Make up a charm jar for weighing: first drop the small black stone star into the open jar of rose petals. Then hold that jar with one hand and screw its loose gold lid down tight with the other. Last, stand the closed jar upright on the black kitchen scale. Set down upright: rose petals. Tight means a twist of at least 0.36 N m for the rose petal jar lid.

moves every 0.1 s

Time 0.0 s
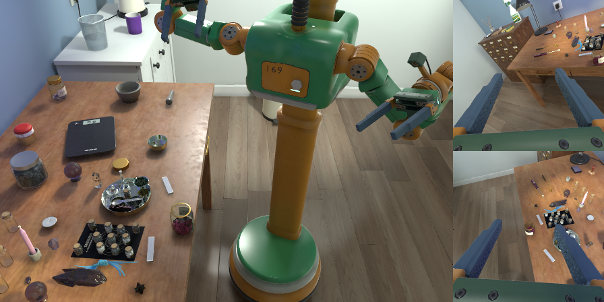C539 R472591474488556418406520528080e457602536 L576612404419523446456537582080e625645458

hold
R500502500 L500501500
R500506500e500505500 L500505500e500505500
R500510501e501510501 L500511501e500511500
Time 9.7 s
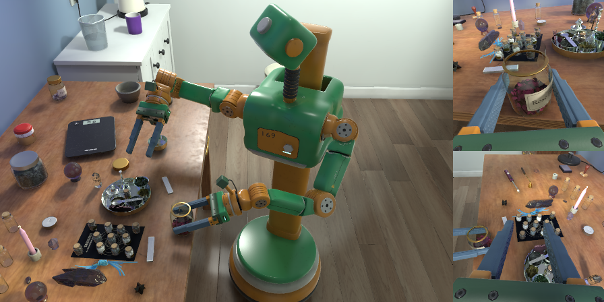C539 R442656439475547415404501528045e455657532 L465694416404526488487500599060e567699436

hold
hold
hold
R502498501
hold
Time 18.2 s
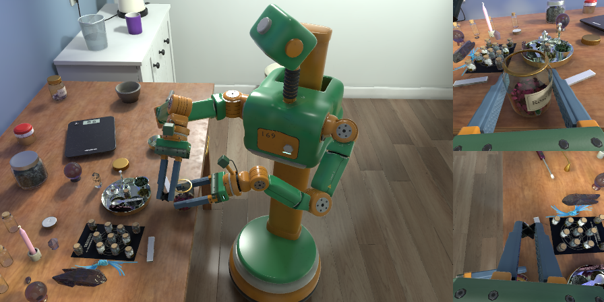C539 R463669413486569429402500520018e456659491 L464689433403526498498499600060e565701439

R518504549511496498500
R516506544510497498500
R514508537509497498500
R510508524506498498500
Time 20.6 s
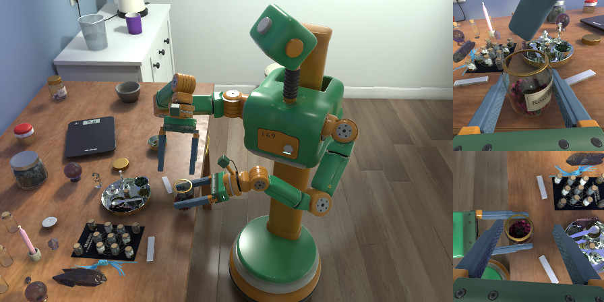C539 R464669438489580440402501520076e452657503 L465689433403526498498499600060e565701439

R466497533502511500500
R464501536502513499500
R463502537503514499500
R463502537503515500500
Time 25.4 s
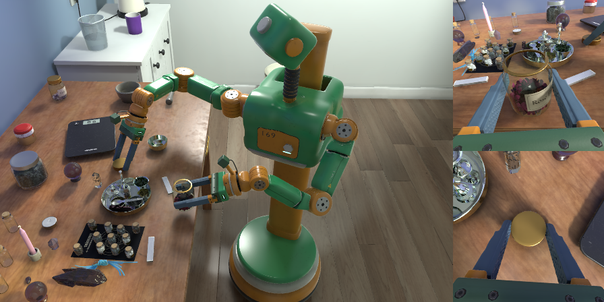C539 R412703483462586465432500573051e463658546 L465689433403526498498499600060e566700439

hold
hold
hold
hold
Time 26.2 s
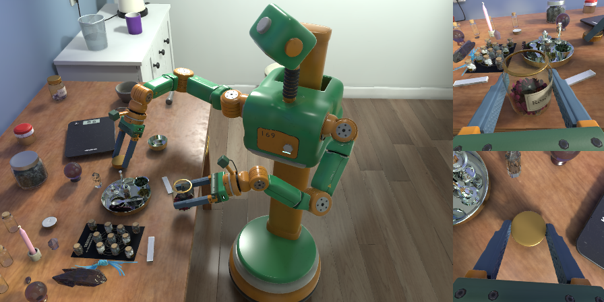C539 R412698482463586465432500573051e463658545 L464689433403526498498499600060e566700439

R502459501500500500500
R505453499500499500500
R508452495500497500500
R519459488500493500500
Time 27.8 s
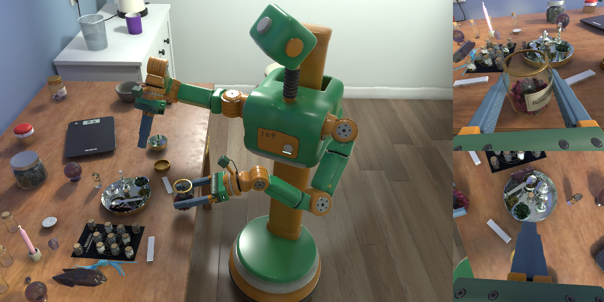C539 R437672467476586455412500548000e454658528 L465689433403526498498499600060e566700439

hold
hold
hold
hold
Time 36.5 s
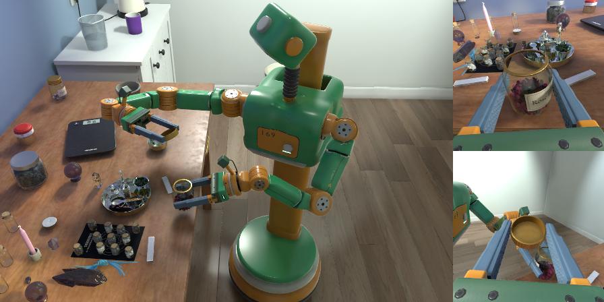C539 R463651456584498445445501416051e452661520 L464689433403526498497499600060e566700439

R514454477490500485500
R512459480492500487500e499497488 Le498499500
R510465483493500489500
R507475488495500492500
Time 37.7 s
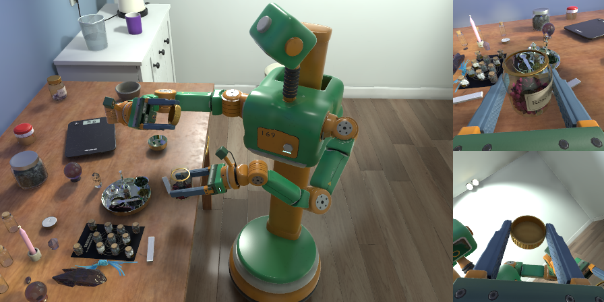C539 R469629444581471449488577437051e451660514 L463679437404526512512499599060e563693434

R502500501540485475500 L498473512500512500500
R501500501540485475500e501495499 L498472512500511501500
R501500501541485475500 L499472512500511501500
R502499500541485475500 L500472512500512501500
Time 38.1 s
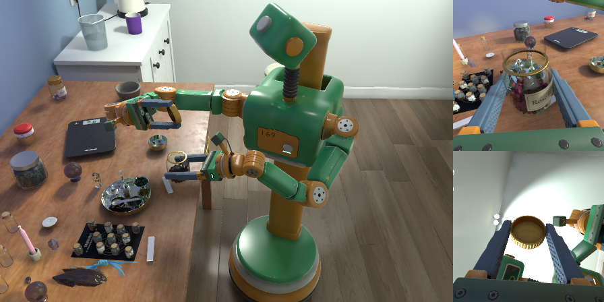C539 R468630445580471448531595495051e451658515 L462667442408526529530499596060e558683430

R503499500540485475500 L500473511500511500500
R502500501540485475500 L499475510500510500500
R502500501541484475500 L499478509500509500500
R502500501541484475500 L500482507500507501500
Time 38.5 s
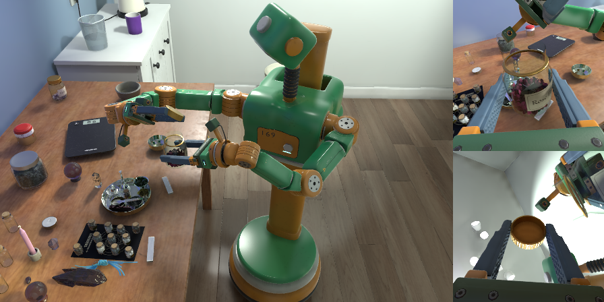C539 R469630444580471448558560555051e451657515 L461656447414526544545499589060e552672430

R502499500539485476500 L501486506500505501500
R502499500534487479500 L501490505500504500500
R502500501526490484500 L501493503500503500500
R502500501515495491500
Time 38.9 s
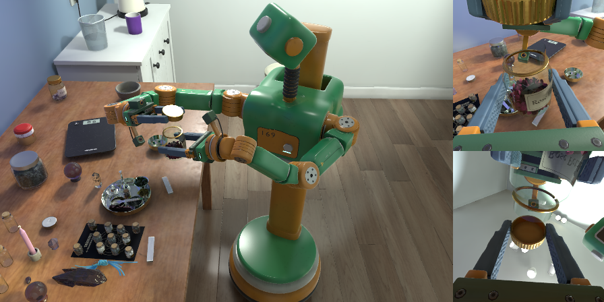C539 R469629444581471449555505583051e451657515 L461651449417526549551499586060e550667431

L502499501
hold
hold
hold
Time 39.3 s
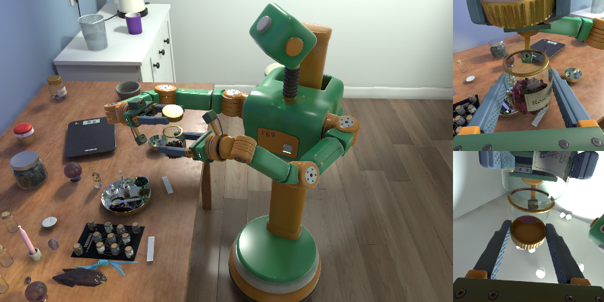C539 R469629444580471448554500584051e451657515 L461651449417526550551499586060e550667431

hold
hold
hold
hold
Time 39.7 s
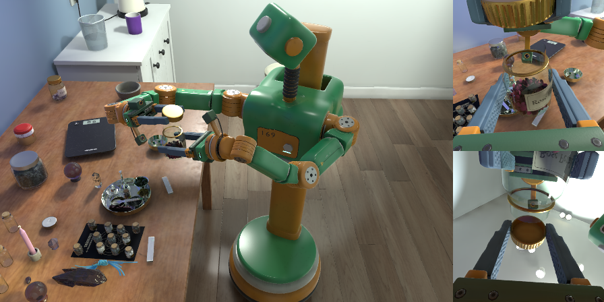C539 R469629444580471448554500584051e451657515 L461651449417526549551499586060e550667431

hold
hold
R503505500
R503511500
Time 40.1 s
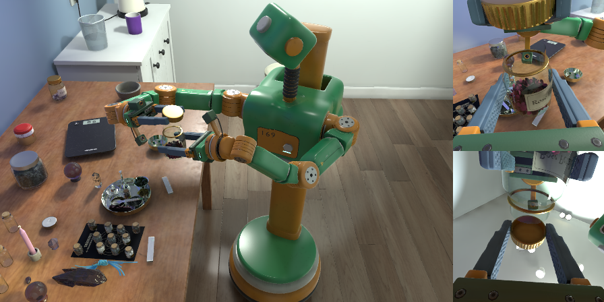C539 R469630444580471448554500584051e451657515 L461651449417526549551499586060e550667431

R503515500
R502516500
R501512500
R500507501
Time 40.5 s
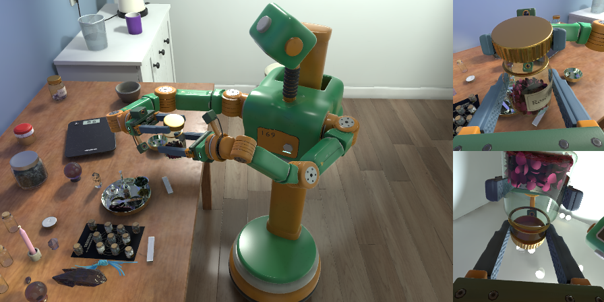C539 R469637444580470448554500584051e451659516 L461651449417526549551499586060e550667431

R499504503
R498502503500499499500
R499501502498499497500
R501501501496500494500e500501500 Le499500501
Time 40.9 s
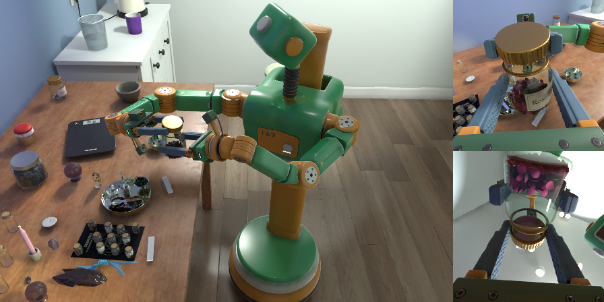C539 R468638445580468449553500585051e451660516 L461651449417526549551499586060e550667431

R502501501495501492500
R502502501495500492500
R502503501496500493500
R502502500497500495500
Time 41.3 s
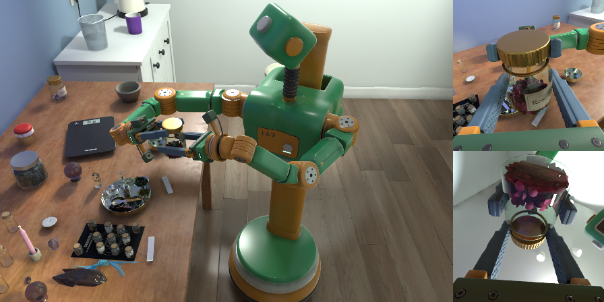C539 R468639445575455451554500584051e451661516 L461651449417526549551499586060e550667431

R502501500
hold
R502500501500500500500
hold
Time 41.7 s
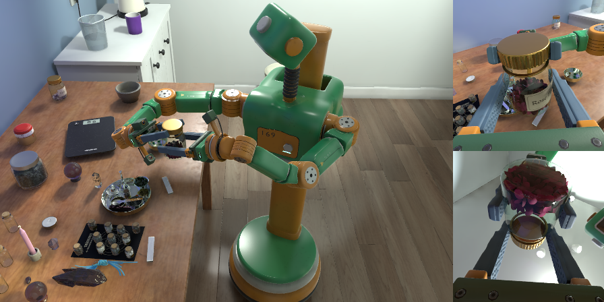C539 R468640445574453452554499584051e451662516 L461651449417526549551499586060e550667431

hold
hold
hold
hold
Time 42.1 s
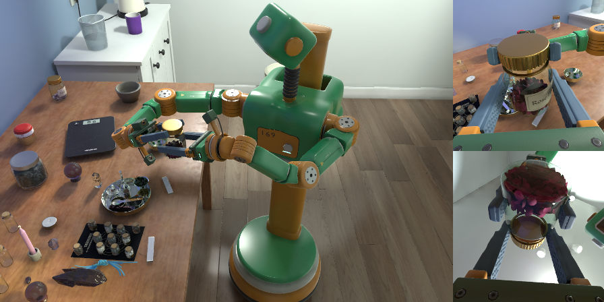C539 R468640445574453452554499584051e451662516 L461651449417526549551499586060e550667431

hold
hold
hold
hold
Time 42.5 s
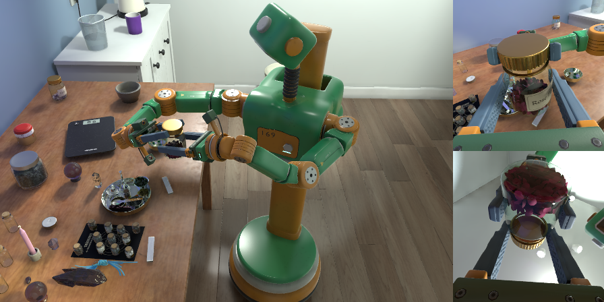C539 R468640445574453452554499584051e451662516 L461651449417526549551500586060e550667431

hold
R501499501499500500527
hold
R502499501500500500500
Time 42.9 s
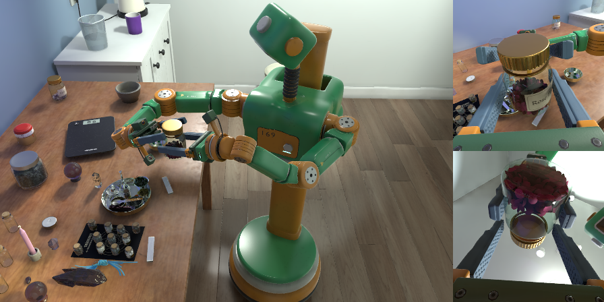C539 R467640445574453452554500584078e451662516 L461651449417526549551499586060e550667431

hold
R503501500501500502500 L502500501
R503503499503500505500 L502502500500499500500
R503505498505500508500 L502504499
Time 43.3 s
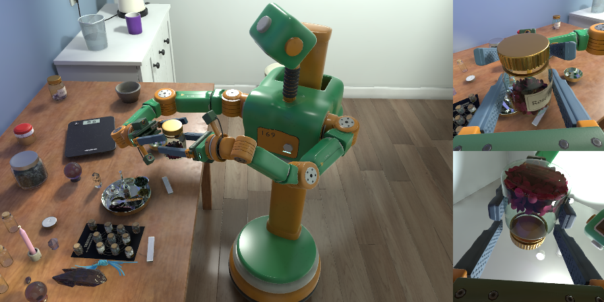C539 R468640445576456451554500584078e451662516 L461652449417526549551499586060e550667431

R504507498507500510500 L502505499500498500500
R505509497508500513500 L502507499
R505510497509500515500 L502509498500497501500
R504511497510500516500 L502512497499496501500
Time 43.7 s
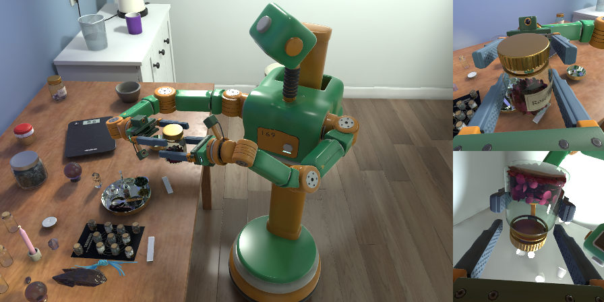C539 R469644443582477448554500584078e451659515 L461655448415525546547499588060e551671431

R504512497510500516500 L502515497499496500500
R505511496510500516500 L502517496500495500500
R504511497510500516500 L502518495500494500500
R503511497510500516500 L502518496500495500500
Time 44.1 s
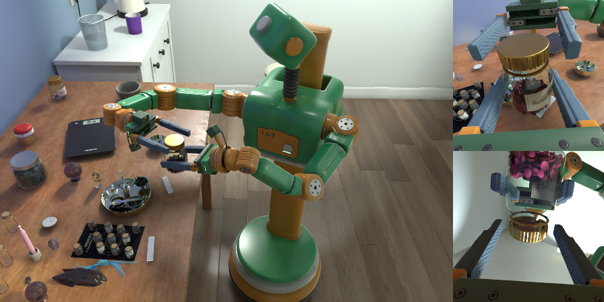C539 R470649442584502446554499584078e452655513 L461662446412525540541500591060e555678430

R503512498510500516500 L502519496500495500500
R503512498510500516500 L502520495500494500500
R503511498510500516500 L502520495500494500500
R503511498509501516500 L502519495500494500500
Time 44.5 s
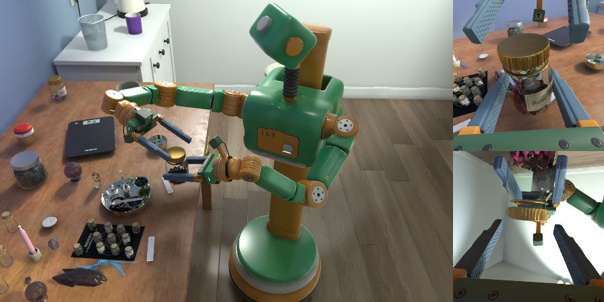C539 R470654441580531449554499584078e452650509 L461671443409525532533500594060e558685431

R502511498509500516500 L502519495500494499500
R502511499510500516500 L502518496500495500500
R502511498510500516500 L502517496500495500500
R501511499510500516500 L502516495500495500500e503512507
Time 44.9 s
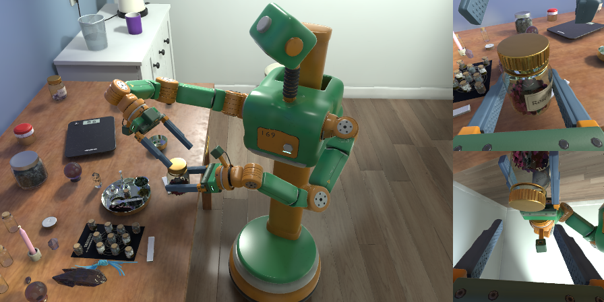C539 R470659439568559457554500584078e454644505 L461680441406526523524499597060e561691433

R501510499510500516500 L502514496499496500500
R501510499510500516500e509484489 L502512497499496500500
R500510499510500516500 L502510498500496500500
R500510500510500517500 L502508499
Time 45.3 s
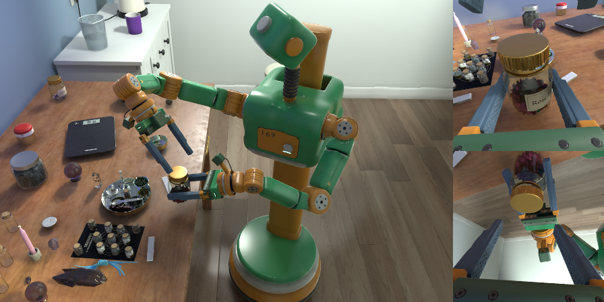C539 R469664439551580468554499584078e458637500 L462686439405526517518500598060e563695435

R500510500510500516500 L501505499500499500500
R500510499510500516500 L501504499500498500500
R500509499509500516500 L501503500
R500508500509500516500 L502501500
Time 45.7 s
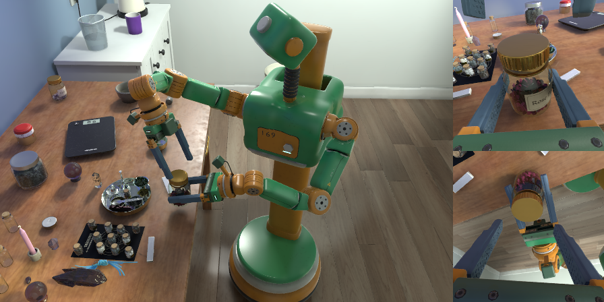C539 R468668438529594482554500584078e462632495 L461689438405526515515500599060e564696436

R499508500510500516500 L502500500
R499507500509500514500
R500506500507500512500
R500504501506500510500
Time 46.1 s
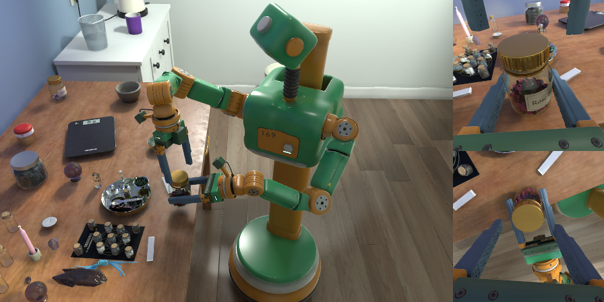C539 R468671438511599494554499584078e468629489 L462689438405526515515500599060e564696436

R500503501504500508500
R500502500502493505500
R501501500501481502500
R502500501500468501500
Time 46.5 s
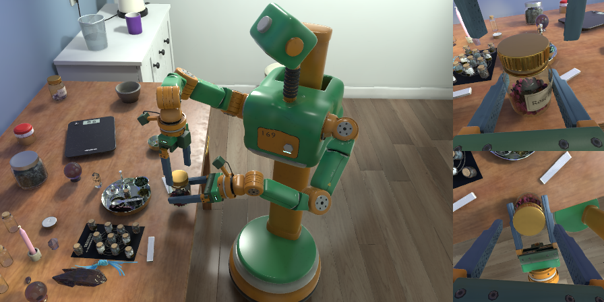C539 R467672438500600500542500591078e470629486 L462689438405526515515500599060e564696436

R502500501499458500500
R501500501499452500500
R501500501499450501500
R501500501499450501500
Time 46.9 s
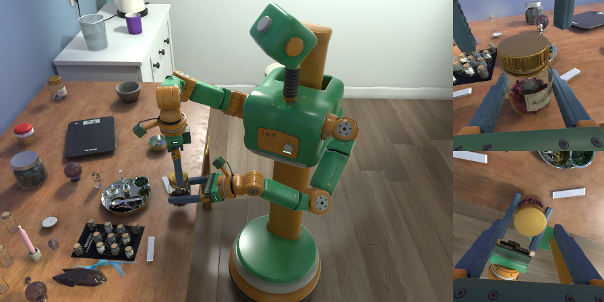C539 R467672438500600500474500597078e468631486 L462689438405526515515500599060e564696436

R502499501500450500500e501501498
R502500501500450500500e503498499
R501500500499449501500
R501499500499449501500
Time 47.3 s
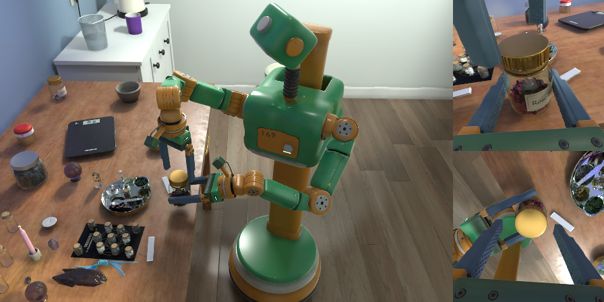C539 R467672438500600500414500551078e469631486 L462689438405526515515500599060e564696436

R502499501499450500500e501499499
R502500501499450500500
R501500501499450500500
R501500501499450500500e501500499
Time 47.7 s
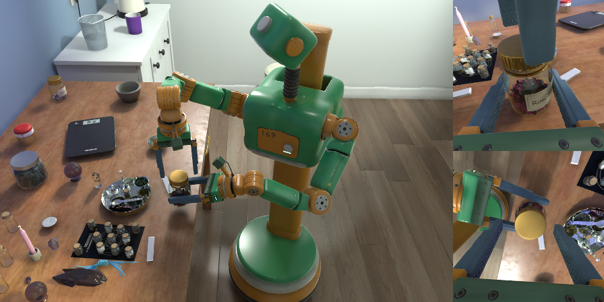C539 R467672438501600500402501478078e468631486 L462689438405526515515500599060e564696436

R501500501499450501500
R502499501499449501500
R502500501500449500500e501499498
R501500501500450500500
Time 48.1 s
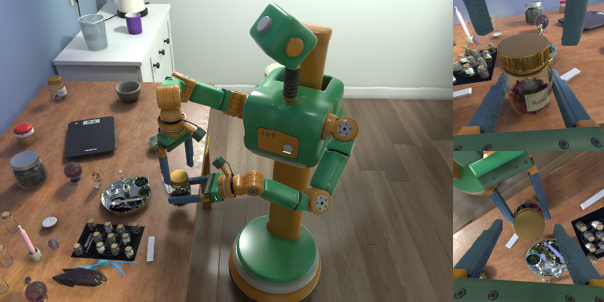C539 R467672438501600500446501416078e469631486 L462689438405526515515500599060e564696436

R501499500499450501500
R501500500499450501500e501501499
R502500501500450500500
R502500501499450500500e501500499
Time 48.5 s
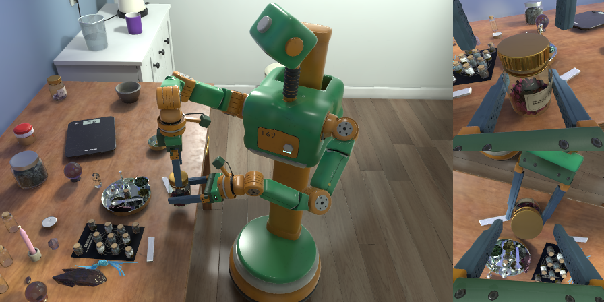C539 R467672438501600500518500402078e469631485 L462689438405526515515500599060e564696436

R501500501499450501500
R501499501499454501500e501499499
R502500501500462500500
R502500501500475500500
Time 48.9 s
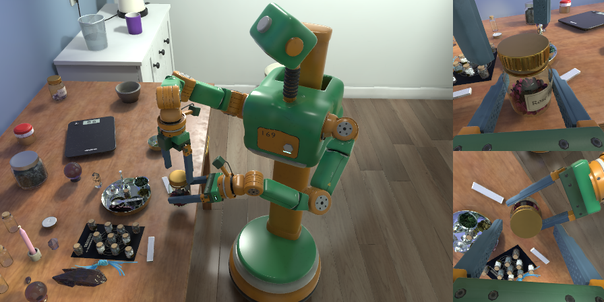C539 R467672438501600500576500435078e469631486 L462689438405526515515500599060e564696436

R501500501500489500500
hold
hold
hold
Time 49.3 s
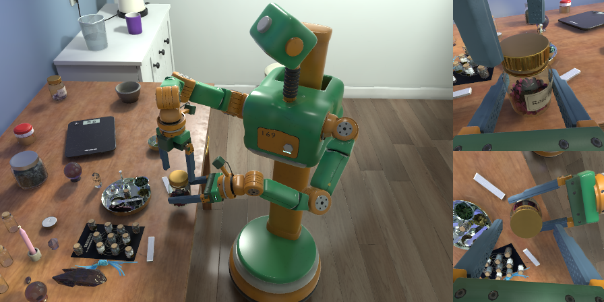C539 R467672438501600500582499443078e468631486 L462689438405526515515500599060e564696436

hold
hold
hold
hold
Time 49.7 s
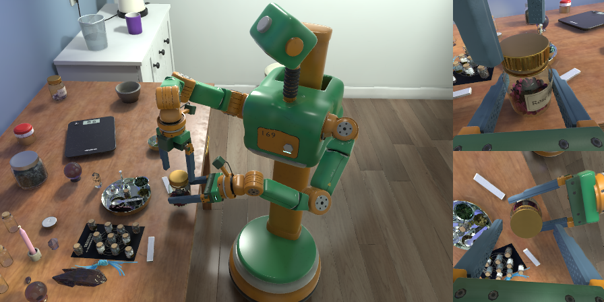C539 R467672438501600500582499443078e468631486 L462689438405526515515500599060e564696436

hold
hold
hold
R500505502
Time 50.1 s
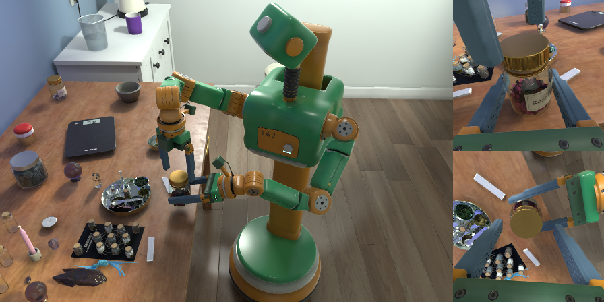C539 R467672438501600500582499443078e468631486 L462689438405526515515500599060e564696436

R499510503
R500512502
R501510501
R501506501
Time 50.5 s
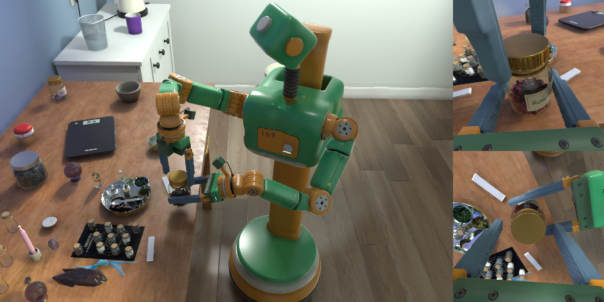C539 R466677439501600500582499443078e466633487 L462689438405526515515500599060e564696436

hold
hold
R502499501500500501460
R502499501500500501460
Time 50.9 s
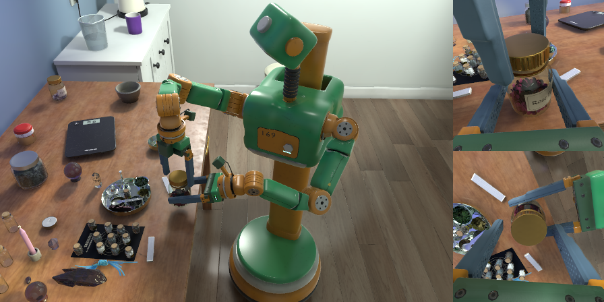C539 R466678439500600500582500443066e466633487 L462689438405526515515500599060e564696436

R502500500500500500460
R501500500500500500490
R501500501500500500490
R501500501499500500490 L501499501
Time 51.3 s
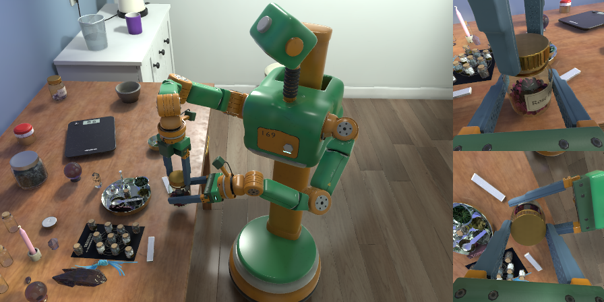C539 R466678439500600501582500443051e466633487 L462689438405526515515500599060e564696436

hold
R502499501500500500500
hold
R502500500
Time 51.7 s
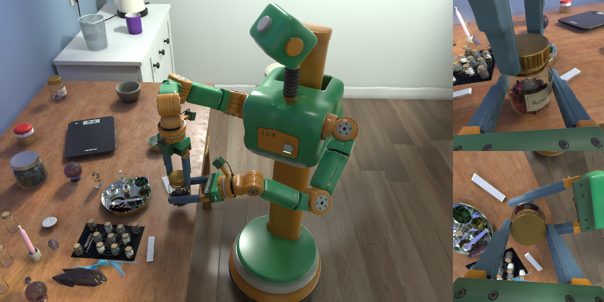C539 R466678439500600500582500443051e466633487 L462689438405526515515500599060e564696436

hold
hold
hold
hold
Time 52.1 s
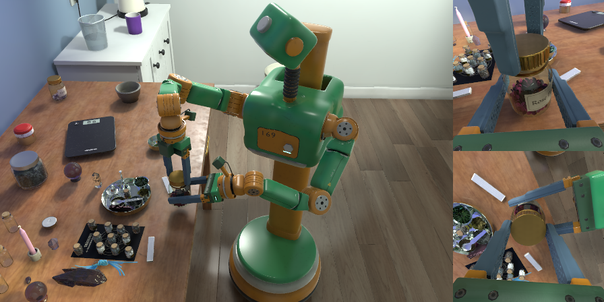C539 R466678439500600500582500443051e466633487 L462689438405526515515500599060e564696436

hold
R501500500500514500500
R501500500500529500500
R502500500500540500500e503495501
